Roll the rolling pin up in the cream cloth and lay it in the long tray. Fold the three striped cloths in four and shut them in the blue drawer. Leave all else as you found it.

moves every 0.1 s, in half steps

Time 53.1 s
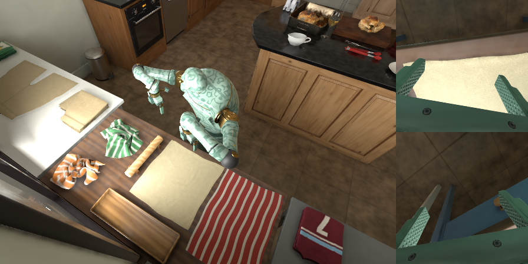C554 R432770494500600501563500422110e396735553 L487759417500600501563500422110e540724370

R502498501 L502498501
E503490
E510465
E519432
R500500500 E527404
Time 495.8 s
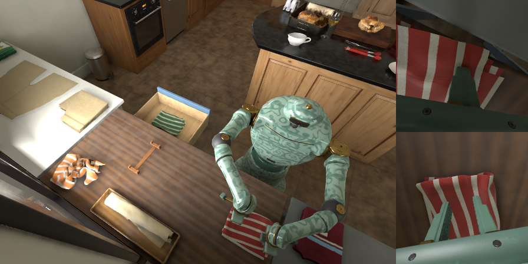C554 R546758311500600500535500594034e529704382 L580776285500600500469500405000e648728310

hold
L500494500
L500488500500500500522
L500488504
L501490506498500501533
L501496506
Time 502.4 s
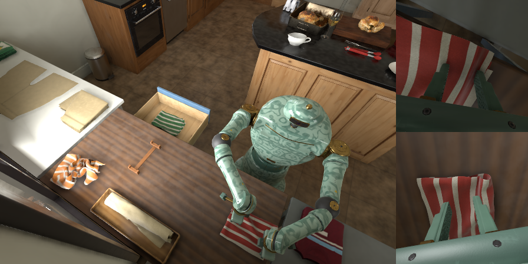C554 R546758311500600500535500594034e529704382 L577775280500600500469500405040e642726313

L501482502500500500504
L504464507
L510448517500502500508
L522436533500506500500
L531436551500510500508
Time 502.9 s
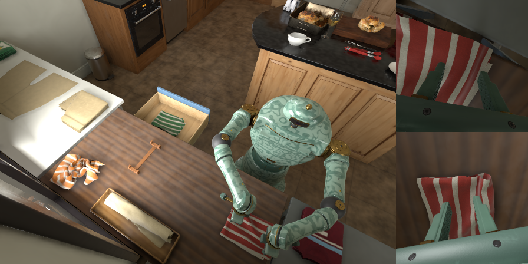C554 R546758311500600500535500594034e529704382 L579765283500600499467499406052e646721311

L542448566
L545466571501502502506
L540480562
L529490548502500499500
L516496526
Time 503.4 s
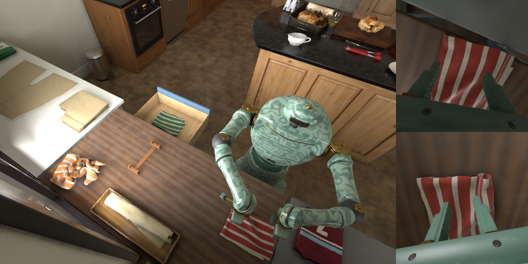C554 R546758311500600500535500594034e529704382 L588757298499600499464499407066e660718307

hold
hold
hold
E500502
E499519
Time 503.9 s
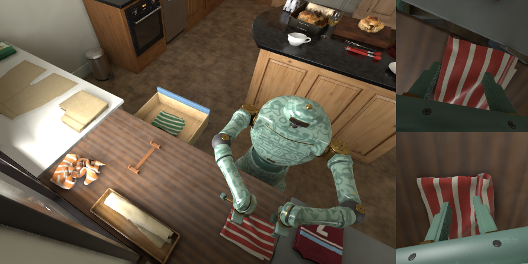C554 R546758311500600500535500594034e529704382 L590757300500600500464500407066e661718306

E499548
E499579
E500597
E500596
E500573
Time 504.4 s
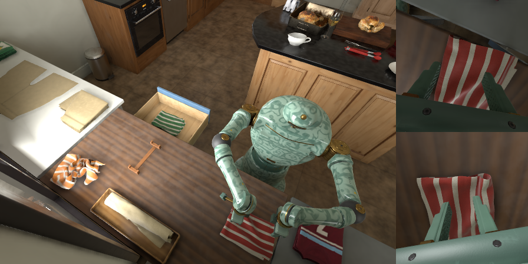C554 R546758311500600500535500594034e529704382 L590757300500600500464500407066e661718306

hold
hold
hold
hold
hold
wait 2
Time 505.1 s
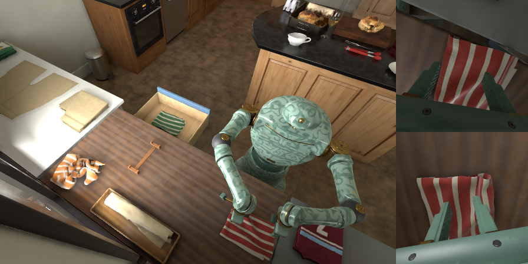C554 R546758311500600500535500594034e529704382 L590757300500600500464500407066e661718306

R510502513500502500506 L499500505498502501500
R519506524498504501516 L496502509498504501500
R527514533497506502500 L494504513498506501500
R531522535497506502509 L490506515498506501500
R527532533498508501500 L489508516497506502500
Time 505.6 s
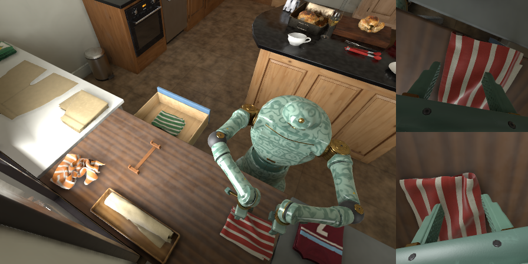C554 R552762318498600497539503592059e524705385 L588758302499600498460498408066e660719307

R521540527497508499500 L489508516497508502500
R513550518 L489508513
R506552510 L488506512
R502544503 L491504508
R501528502 L496502505
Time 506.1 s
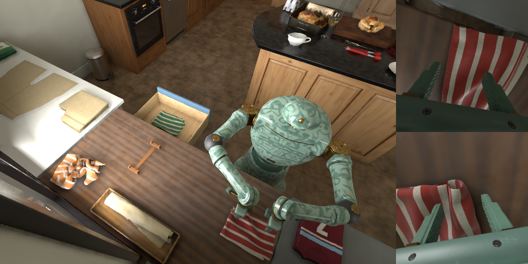C554 R555774321499600497542503591059e520713387 L585760305498600497458497409066e658721307

R501512502 L499500503
hold
hold
hold
R501498502501500502500
R500500500
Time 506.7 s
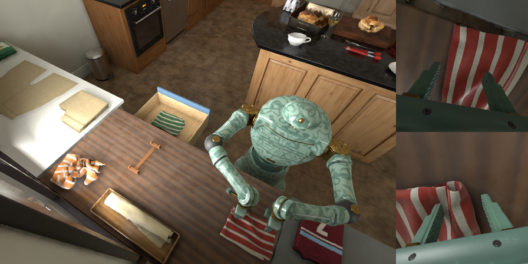C554 R555775322498600497542503591059e520714386 L585760305498600497458497409066e658721307

R500502500
R501504502
R501504502
hold
R500502500
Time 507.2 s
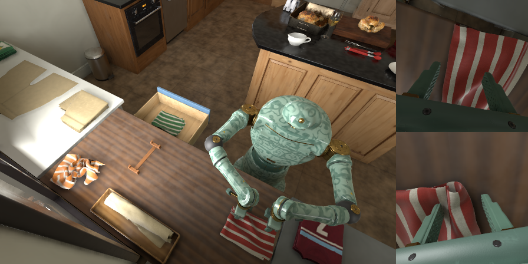C554 R555776321498600497542503591059e520714386 L585760305498600497458497409066e658721307

R500502500
R500502500500500500494
R499500498
R498500497500500500493
R497498495
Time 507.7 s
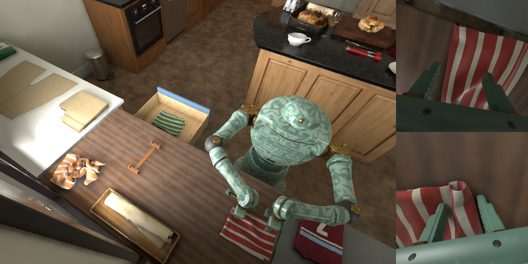C554 R554777321498600497542503591046e521715386 L585760305498600497458497409066e658721307

R499498494498500501494
R499498494
R497500495500500500490
R497502495500500500490
R499502494500500500495
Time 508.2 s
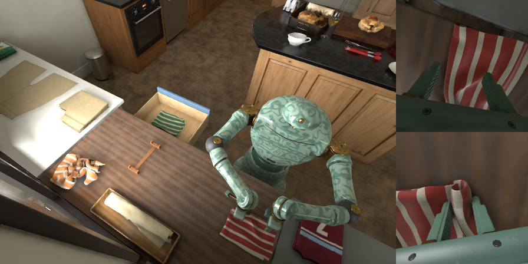C554 R553777319498600497542504591026e522715385 L585760305498600497458497409066e658721307

R499502494
R497504495500500500492
R497502495
R497502495500500500493
R497502495
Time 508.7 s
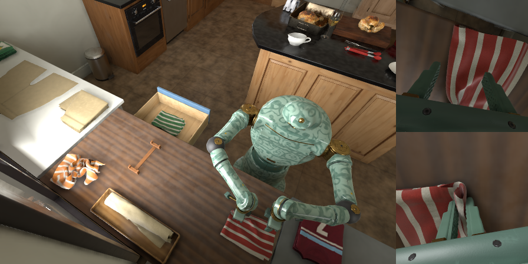C554 R553777317498600497542503591013e523715384 L585760305498600497458497409066e658721307

R497504495500500500493
R496504493500502500493
R496502493
R497502495
R497502495
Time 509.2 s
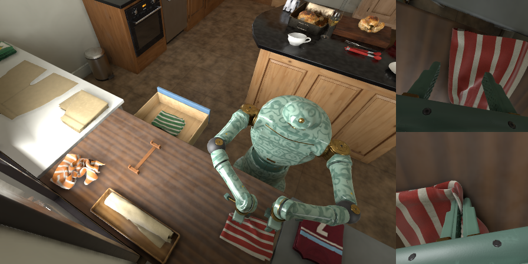C554 R552777316498600497543503590005e524715383 L585760305498600497458497409066e658721307

hold
R500504500
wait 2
R500494500498498501500
R500486500
R501476502
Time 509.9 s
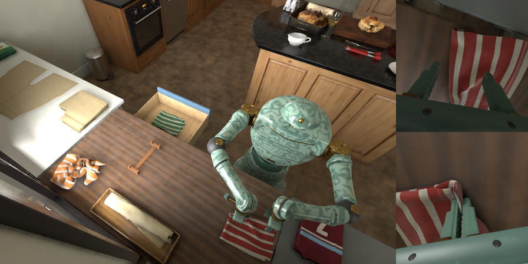C554 R552776315498600497542504591004e524715383 L585760305498600497458497409066e658721307

R499468503499500498500
R499466503
R499466503
R499466503
R498468504
